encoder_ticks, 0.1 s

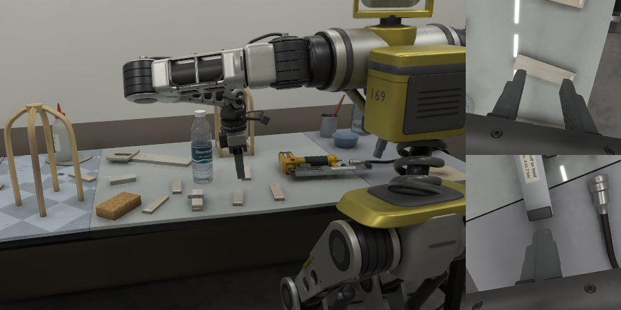R joints 73 67 -100 120 77 -58 -23, 353 -216 70, 6 26 -97, 98 -21 0, 0. L joints 75 68 -99 126 -106 69 137, 327 236 83, 0 -11 -99, -97 22 -3, 40. Torso joints 306. Base. Camera -802 590 539, 91 -27 -33, -29 -96 -2
2882,2808,909,3418,2923,1391,1787,0,2898,2821,919,3479,844,2835,3604,40,306,0,0,2048

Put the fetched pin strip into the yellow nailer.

2881,2806,908,3416,2921,1392,1787,0,2894,2909,907,3450,840,2833,3495,40,306,0,0,2048
